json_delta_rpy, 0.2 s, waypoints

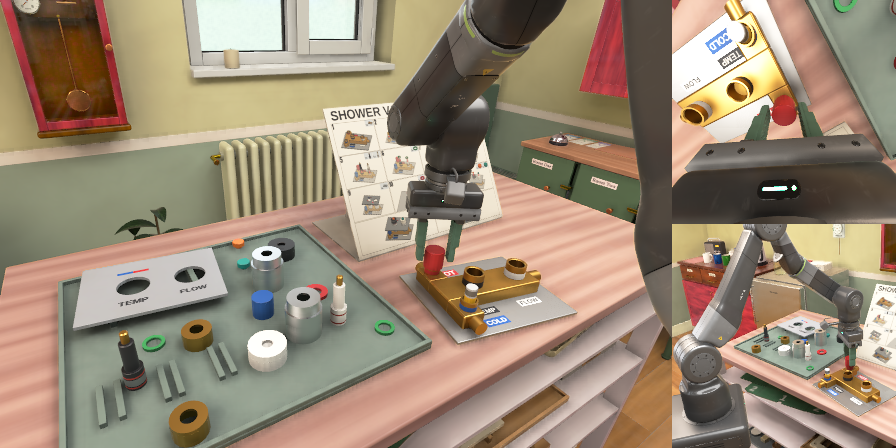R 563 89 70, 0 0 -100, 2 100 0, 40. Base. Camera -36 252 418, 89 1 -45, 3 -100 3

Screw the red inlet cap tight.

{"arm": {"position": {"x": -0.2, "y": 0.1, "z": -0.4}, "rotation": {"roll": -0.1, "pitch": -0.1, "yaw": 1.0}, "grip": 0.22}}
